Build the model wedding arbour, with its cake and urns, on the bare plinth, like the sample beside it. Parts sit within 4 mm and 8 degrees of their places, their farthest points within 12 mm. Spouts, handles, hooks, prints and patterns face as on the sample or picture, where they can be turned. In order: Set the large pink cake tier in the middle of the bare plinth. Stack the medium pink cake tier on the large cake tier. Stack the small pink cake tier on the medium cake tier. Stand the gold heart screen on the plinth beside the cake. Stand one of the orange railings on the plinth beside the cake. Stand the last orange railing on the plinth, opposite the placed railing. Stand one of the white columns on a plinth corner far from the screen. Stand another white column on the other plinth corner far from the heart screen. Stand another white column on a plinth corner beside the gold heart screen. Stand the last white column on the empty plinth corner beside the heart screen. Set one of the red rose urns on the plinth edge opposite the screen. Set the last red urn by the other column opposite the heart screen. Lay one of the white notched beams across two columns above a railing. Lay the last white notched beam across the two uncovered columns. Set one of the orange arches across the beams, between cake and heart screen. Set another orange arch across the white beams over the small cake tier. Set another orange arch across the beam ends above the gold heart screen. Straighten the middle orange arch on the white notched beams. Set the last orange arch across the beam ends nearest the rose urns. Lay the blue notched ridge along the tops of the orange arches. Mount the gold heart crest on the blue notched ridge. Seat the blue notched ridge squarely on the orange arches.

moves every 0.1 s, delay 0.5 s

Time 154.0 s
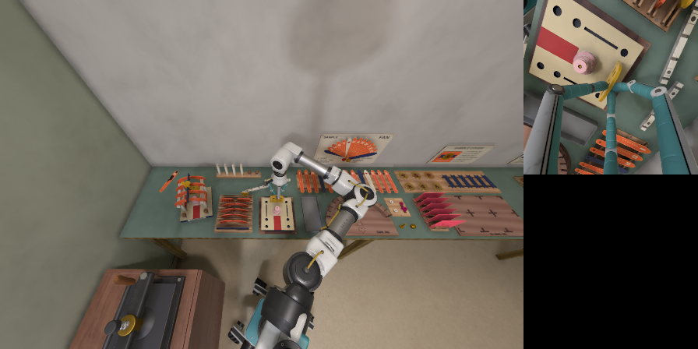C553 R522720373501600497500503600006t500488699i506505698m493505699e600662336 E441553

hold
R500491498
R500484498t500497500i502501500m498501500
R496480499
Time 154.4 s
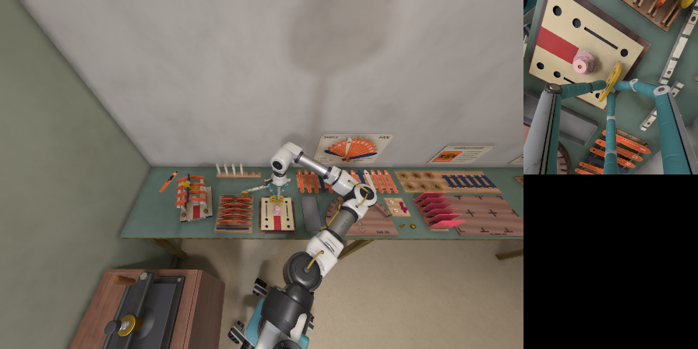C553 R522720373501600497500503600014t500485699i510507698m489507699e600662336 E441553

R489480499i502501500m498501500
R476486499
R463492499501499500500
R451500500
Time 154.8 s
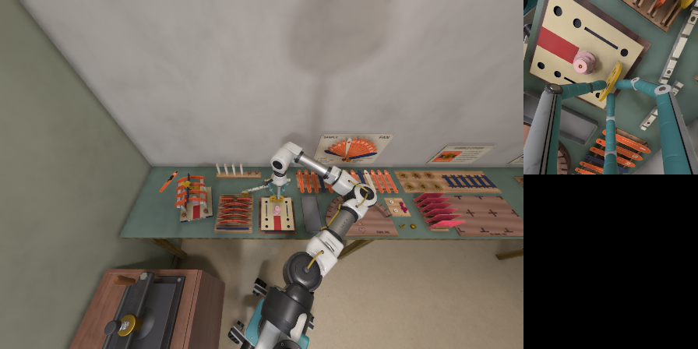C553 R522719373501600497500503600016t500485699i513507699m487507700e600662336 E441553

R444505500
R440509500501500501500
R439511500
R440514500
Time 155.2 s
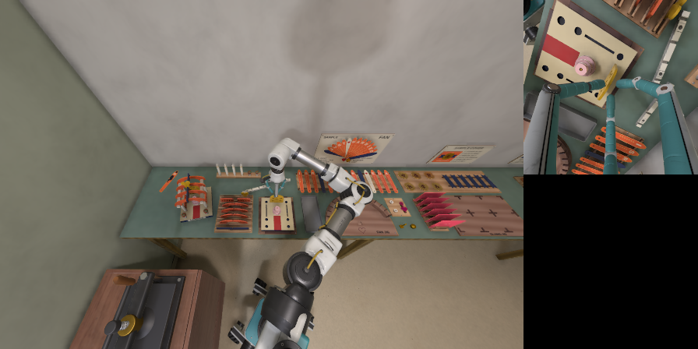C553 R517713373500600497500503600021t500483699i515509699m485509700e597661339 E441553

R442516500502500501500
R450517500
R459517499
R473517498
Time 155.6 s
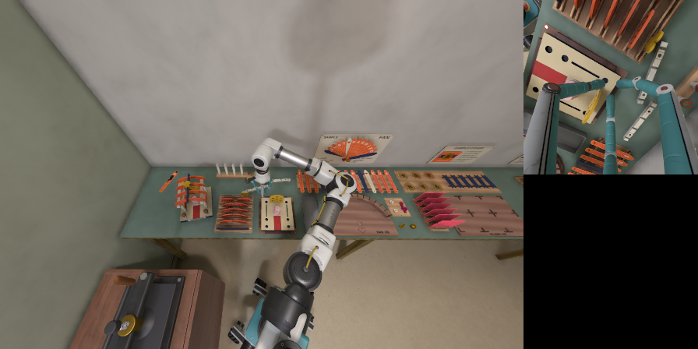C553 R496716374501600498499502600022t500483699i515509699m485509700e580659351 E441553

R484515499
R493510499
hold
hold
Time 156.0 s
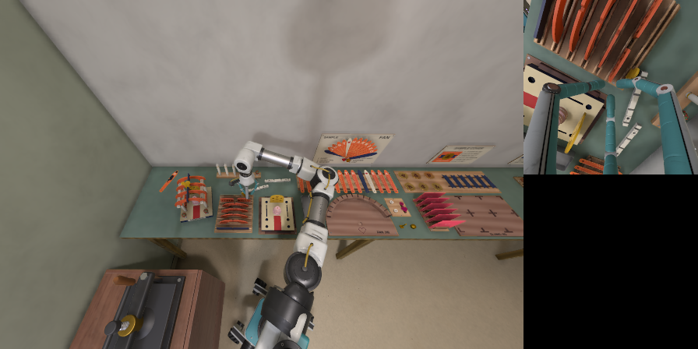C553 R480721374500600499499501600022t500483699i515509699m485509700e568660357 E441553

hold
hold
R499505500
R499512501t500501501i498499500m503498500
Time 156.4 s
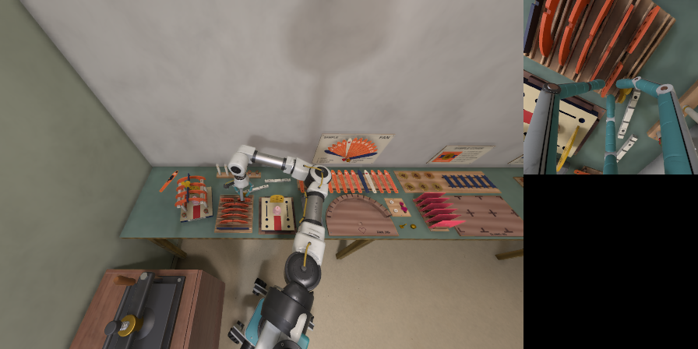C553 R474726374500600500499500600022t500483699i515509699m485509700e562661359 E441553

R499516501t500504501i496498500m505497500
R500514500t500504500
R500509499t500506500i496498500m505497500
Rt500506500i496497500m505497500
Rt500505500i496497500m505497500
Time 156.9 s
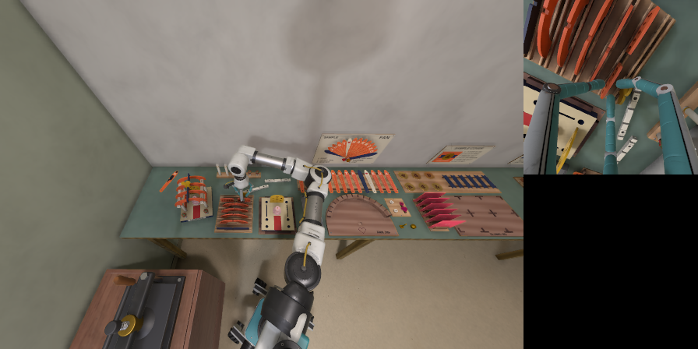C553 R474727374500600500499500600022t500483699i515509699m485509700e562661359 E441553

Rt500500499i496497500m500499500
Rt500500499i495497500
Rm500500499
Ri498499499m503499499
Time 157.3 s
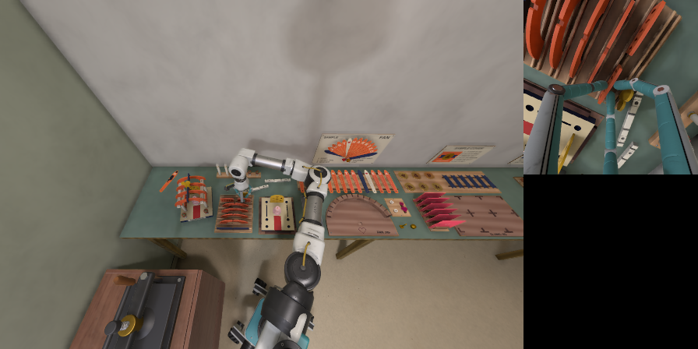C553 R474732375500600500499500600010t500488700i510506699m491505700e562662359 E441553

Rt500509497i490494495m512493495
Rt500516494i481488490m521488491
Rt500521491i475485486m525485487
hold
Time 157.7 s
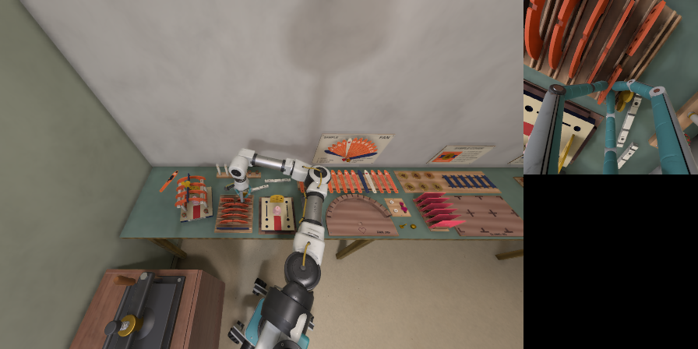C553 R474732375500600500499500600006t500488700i506504700m492505700e562662359 E441553

Ri476485487
hold
Rt500518493
R501497498
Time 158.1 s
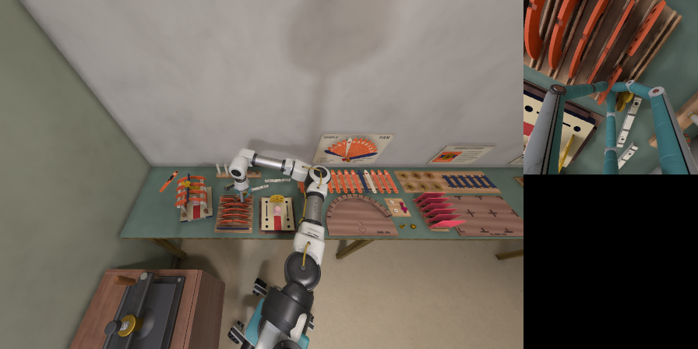C553 R474732375500600500499500600001t500490699i504503699m496503699e562662359 E441553

R501492498500501500500
R501485498500503500500e501496500
R503479497500510500500e501494500
R507476495500519500500
R516476491500529500500
R524478487500536500500
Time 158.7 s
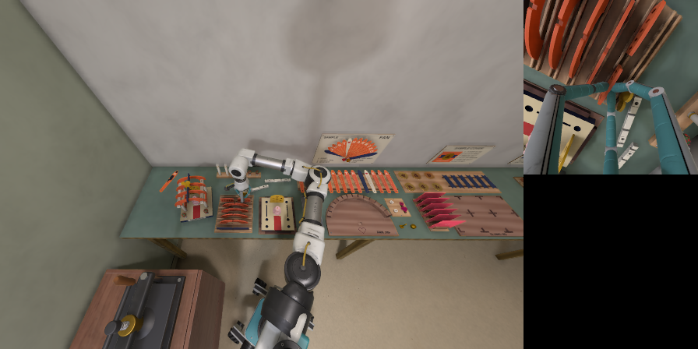C553 R474732375500600500499500600000t500491698i504503699m496503699e562662359 E441553

R531483483500540500500
R535488481500542501500
R537492481500542501500
R537495481499542500500
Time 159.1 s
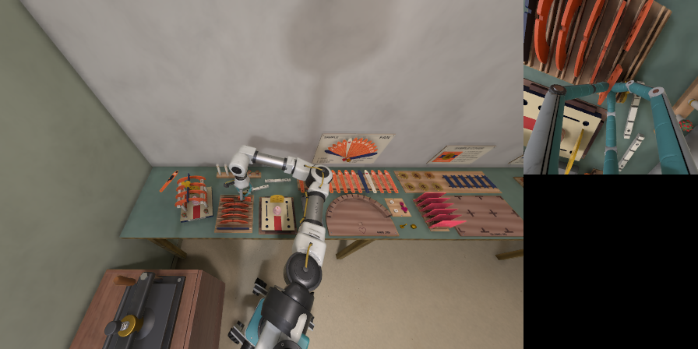C553 R475725374500600500513500599000t500491698i504503699m496503699e563660359 E441553

R537498481499542500500
R536500481499542500500
R536503481499542501500e537503475
R535505481499540501500
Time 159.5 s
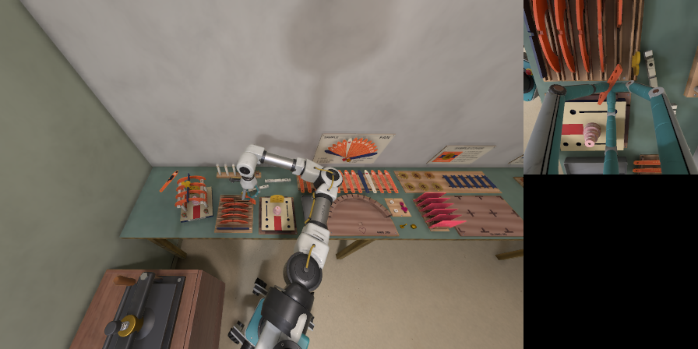C553 R486720369499600501556500583000t500491698i504503699m496503699e572660356 E441553

R529508484499535500500
R522510488499528500500
R513511493499520500500i477484488m523484487
R507511496499514500500
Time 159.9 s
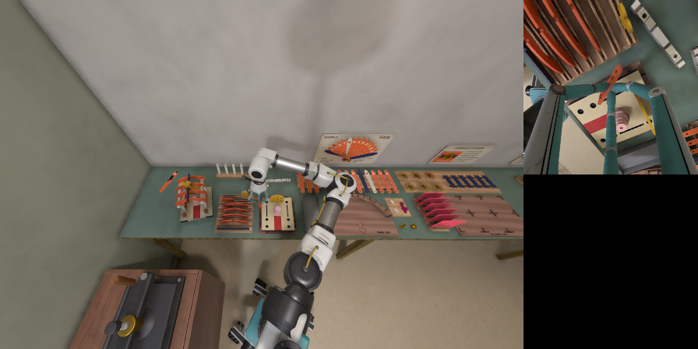C553 R498720363498600501588501547000t500491698i504503699m496503699e584660349 E441553

R503508497
hold
hold
hold
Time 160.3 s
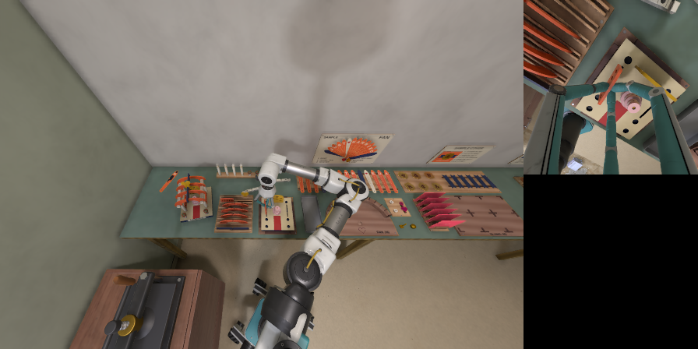C553 R507724359498600500600502507000t500491698i504503699m496503699e595661340 E441553

hold
R500498499501500500500
hold
hold
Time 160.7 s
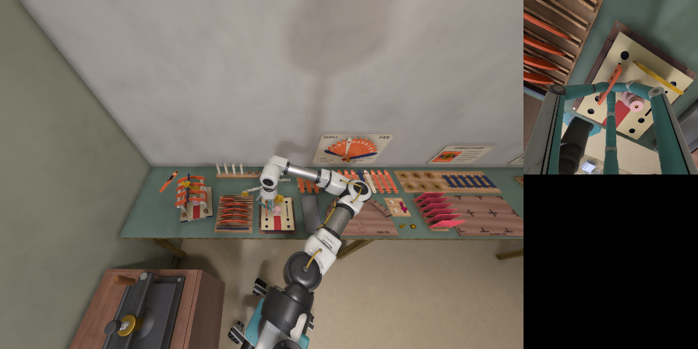C553 R508726358498600500600502500000t500491698i504503699m496503699e596661340 E441553

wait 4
R501500499
R502501499
R502503499500499500500
R501503499
R501504499
R500504499
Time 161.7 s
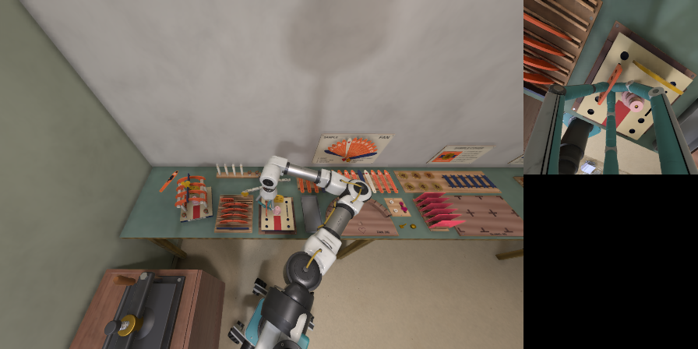C553 R508726358498600501600502500000t500491698i504503699m496503699e596661340 E441553

R500504498
R500504498
R500505498
R500505499
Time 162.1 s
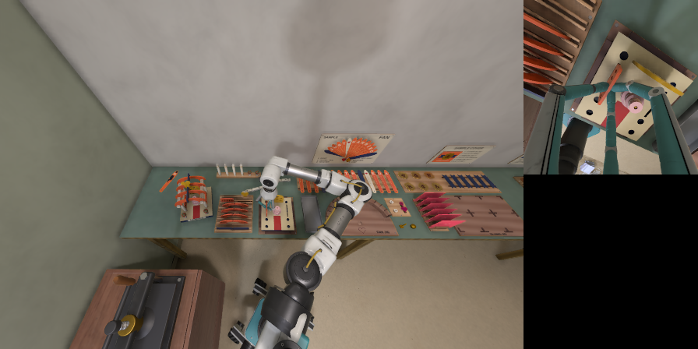C553 R508727359498600500600502501000t500491698i504503699m496503699e597661339 E441553

R500505499
R500505499
R500504499i478484488
R500504499
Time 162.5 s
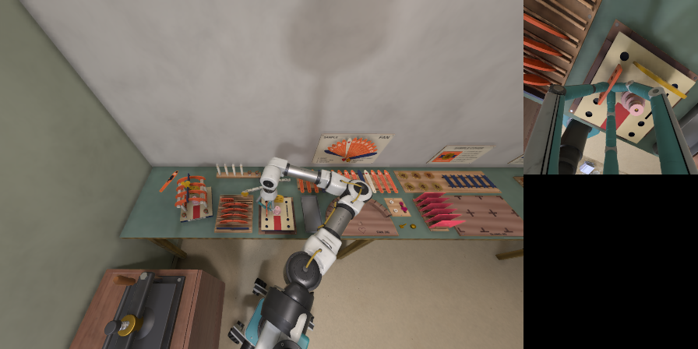C553 R508729359498600500600502501000t500491698i504503699m496503699e597660339 E441553

hold
hold
R500502499
R500500499t501514495i483488492m517488492
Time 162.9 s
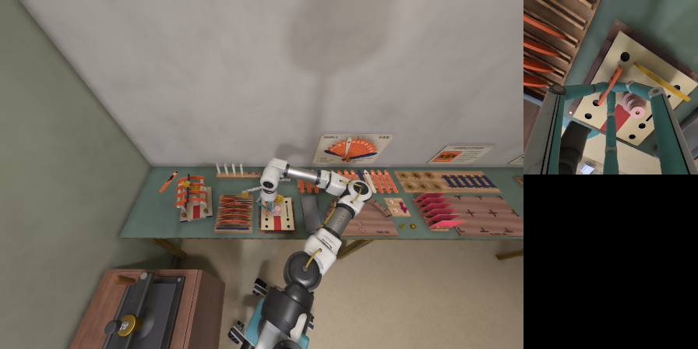C553 R508731359498600500600502501000t500491698i504503699m496503698e597660339 E441553

R500499499t500505499i494496498m506496498
Rt500499500i501500500m499500500
Rt500499500i501501500m499501500
Rt500499499i501501499m499501499
Rt500498500i502501500m498501500
Rt500495500i505502500m495502500
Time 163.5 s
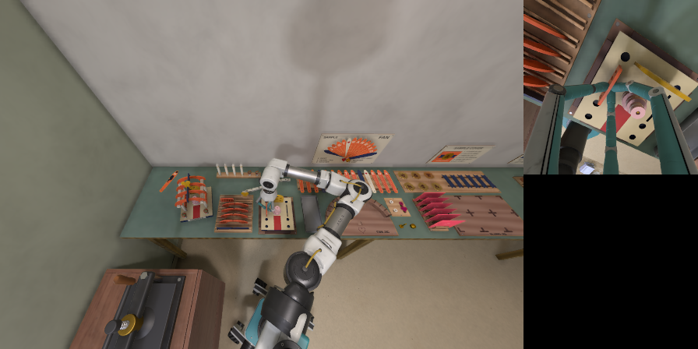C553 R508731359498600500600502501000t500491698i504503699m496503698e597660340 E441553

Rt500494501i507503501m493503501
Rt500497501
Rt500500501
Rt500502500
Rt500501500i501500500m499500500
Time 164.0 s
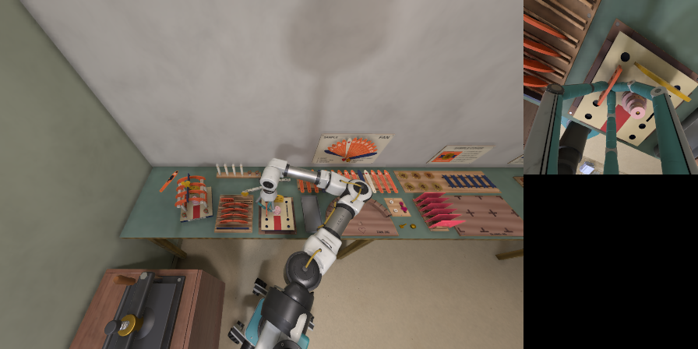C553 R508731359498600500600502501007t500487698i507505699m494505698e597660340 E441553

hold
hold
R500491499
R499483499500502500500t500499500i501501500m498501500
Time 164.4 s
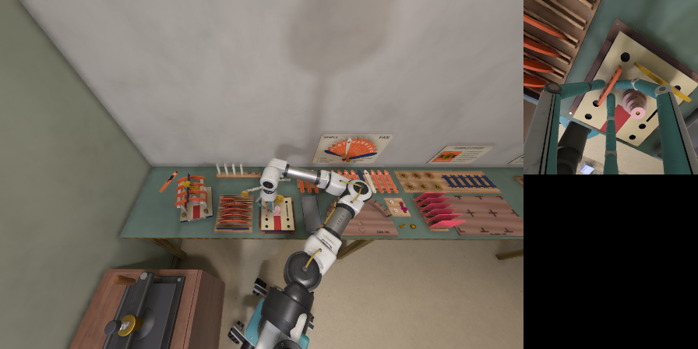C553 R508731359498600500600502501018t500484699i513508700m487508699e597660339 E441553

R494478500500508500500e495504505
R485477502500515500500t500499500i501501500
R471481506499525500500
R458485510499532500500
R449490512499538499500
R444493513500540499500
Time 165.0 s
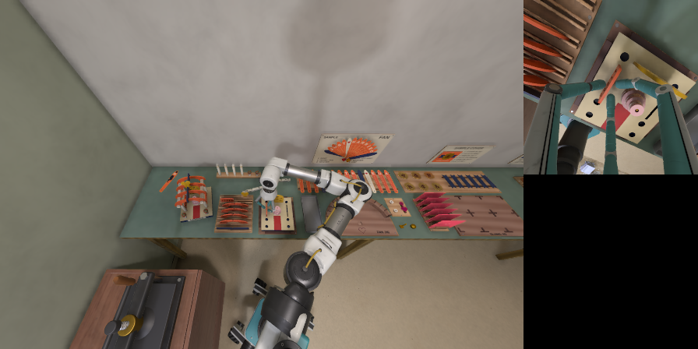C553 R508728359498600500600502500020t500483699i514508700m486508699e596660339 E441553

R442496513500542499500
R442497513500542500500
R442498513500543500500
R442498513500543500500
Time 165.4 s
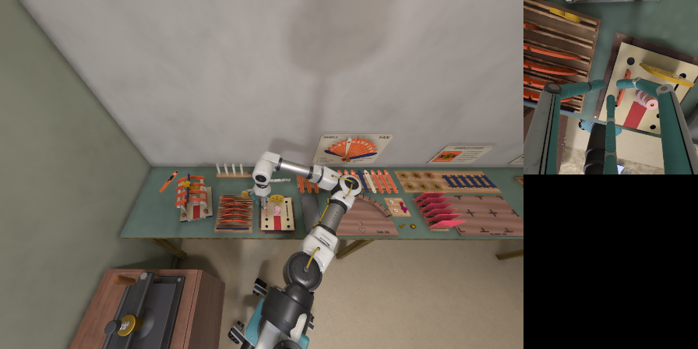C553 R498722361498600500596502471022t500483700i515509700m485509699e589661346 E441553

R442500513500542500500e443498516
R444502513500541500500
R451505511501537500500
R460507509501532500500
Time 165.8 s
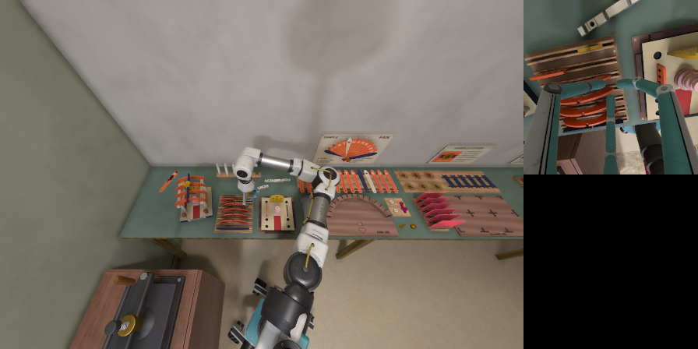C553 R479721366499600500571501430022t500483700i515509700m485509699e570660357 E441553

R472510506501524500500
R483511503501517500500
R492508501500510501500
hold
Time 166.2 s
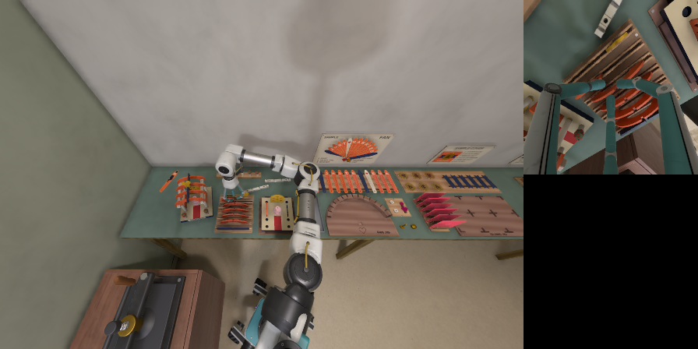C553 R460721371500600499530499405022t500483700i515509700m485509699e550659362 E441553

hold
hold
hold
hold
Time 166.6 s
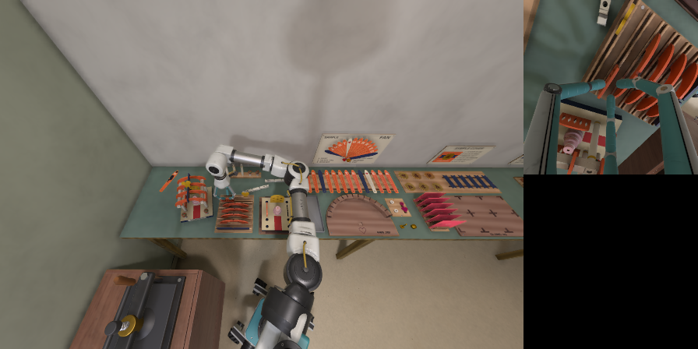C553 R451725373500600500503500400022t500483700i515509700m485509699e539660364 E441553

hold
hold
R501499498
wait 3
R499505499501500499500
R497512499t500503500i498498500m502499500
R497516499t500505500i496497500m504498500
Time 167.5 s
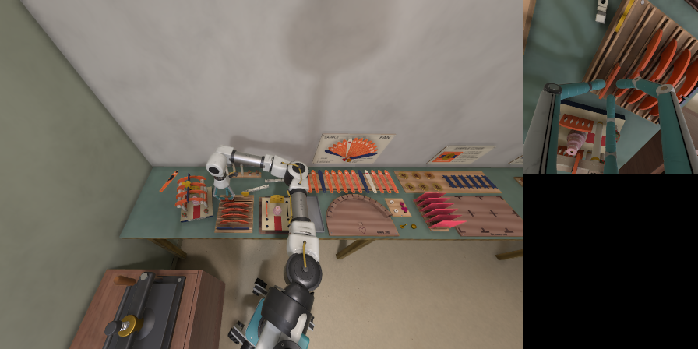C553 R450726373499600500500500400022t500483700i515509700m485509699e539660364 E441553

R499515499t500505500i496497500
R500509499t500505500i495498500m504498500
Rt500505500i495498500m504498500
Rt500505500i495497500m504498500
Rt500499500i500499500m504497500
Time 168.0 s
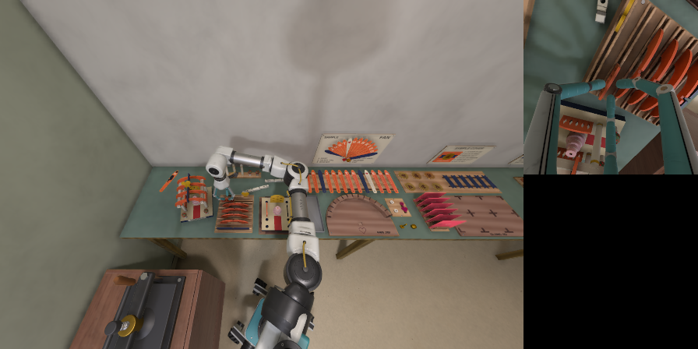C553 R450728373500600500500500400021t500484699i514509700m485509699e538661364 E441553

Rt500499500m504497500
Rm505497499
Rm505497500
Rt500505498i494497498m505496498
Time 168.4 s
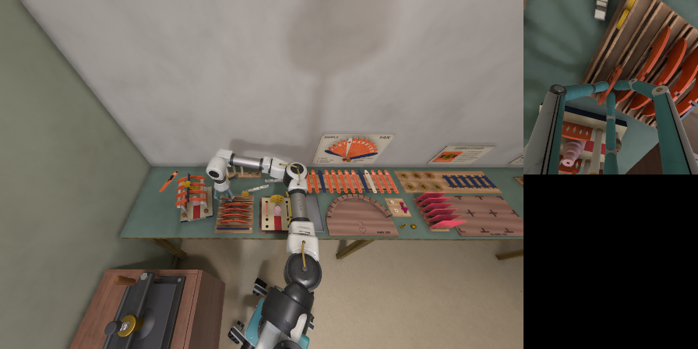C553 R449732373500600500500500400009t500490700i509506700m490506699e538662364 E441553

Rt500513495i484491493m514491493
Rt500520491i476486488m523486487
Rt500521491i477486488m524485486
hold
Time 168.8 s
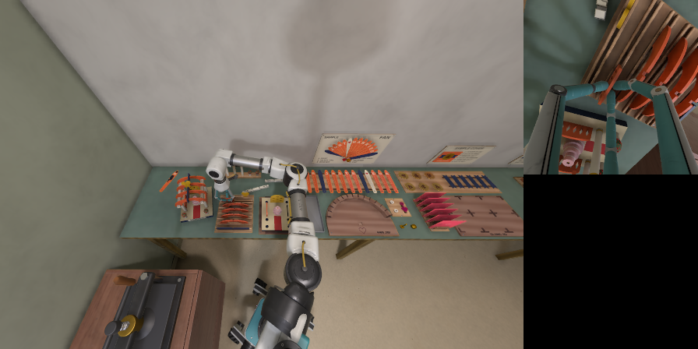C553 R449732373500600500500500400007t500489700i509505700m493505700e538662364 E441553

Rm523484487
Ri478485489
hold
hold
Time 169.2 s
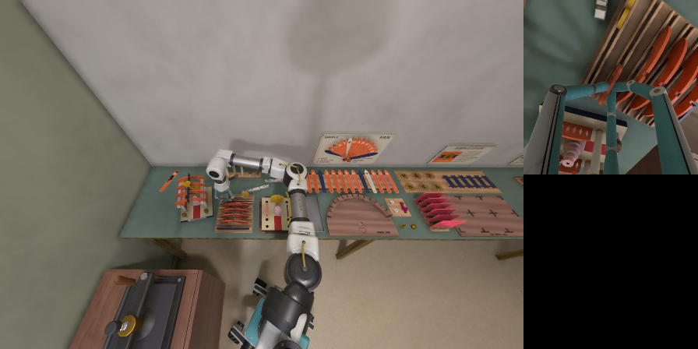C553 R449732373500600500500500400001t500491698i505504698m496504699e538662364 E441553

R501491499
R501484498500499500500
R505476498500495500500
R511472496500490500500m522483488
R523469495500486500500
R535469492500482500500
R548471491500478500500
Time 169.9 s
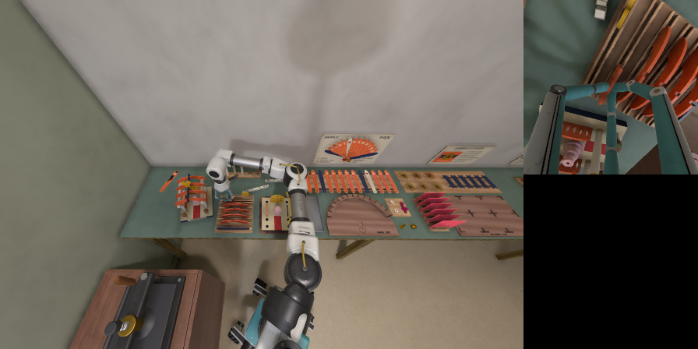C553 R449732373500600500500500400000t500492698i505504698m497504699e538662364 E441553

R556474489500475500500
R562477488500474500500
R564480487500474500500
R565482487500474500500
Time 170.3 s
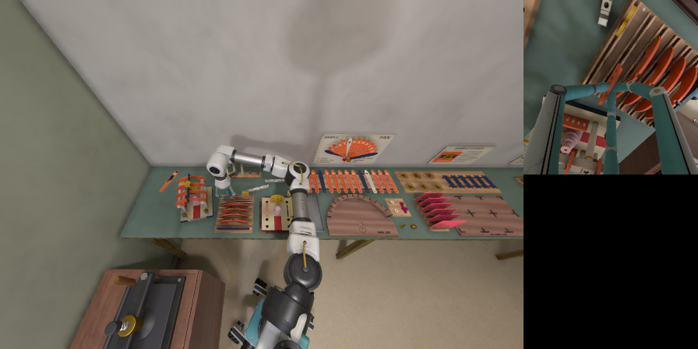C553 R454722372500600500512500401000t500491698i505504698m496504699e544659363 E441553

R564482487500474500500
R565482487500473500500
R564482487499473500500e554505470
R565482487500473500500e554508465
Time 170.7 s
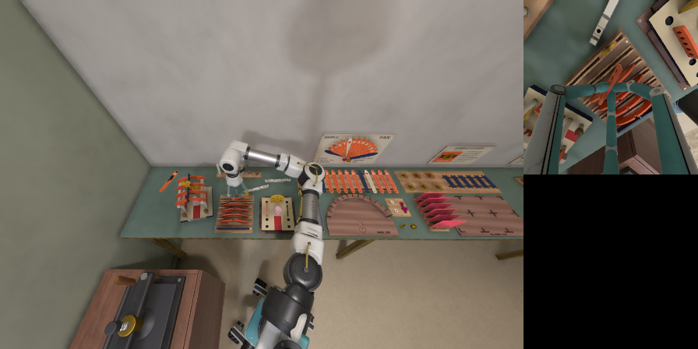C553 R470715370499600501536501407000t500491698i505504698m496504699e557659361 E441553

R564483487500474500500i479485489m521483488
R565485487500474499500e551503458
R564487487500474499500e550494453
R560495488500475499500e550484447
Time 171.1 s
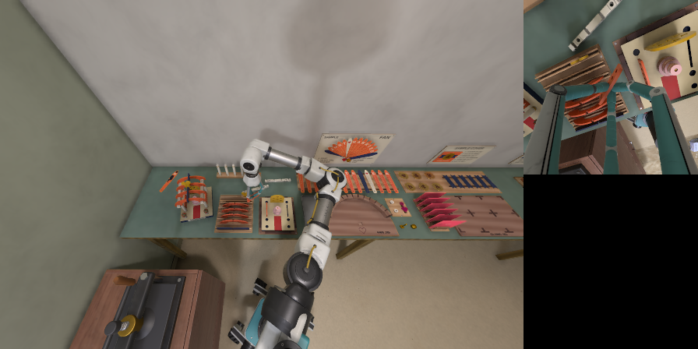C553 R491709366498600501562502422000t500492698i505504698m496504699e578659353 E441553

R554504489500477500500e545480445
R543514491500480500500m521482487e537476449
R532522494500483500500e528475456
R521529496500484500500e519483468
